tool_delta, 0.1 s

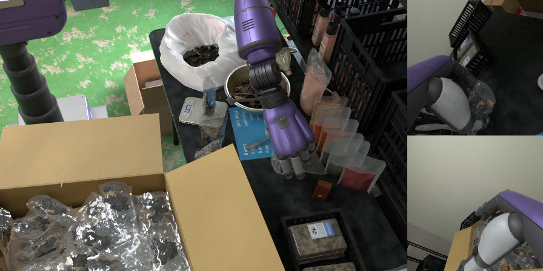R -608 969 736, 99 5 10, 10 14 -99, 168, tips 26 -18 216, 37 182 218, 7 183 219, -22 184 213, -49 181 180. L 291 1332 899, 30 95 4, -24 4 97, 66, tips 27 -32 218, 41 -124 219, 12 -124 219, -17 -71 114, -37 -69 103. Camera 2194, 0 79 61, 100 0 0

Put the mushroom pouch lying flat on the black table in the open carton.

R500500500500500500500 L494500479498500500497t500499500i500500500m500501500r500500499l500500499
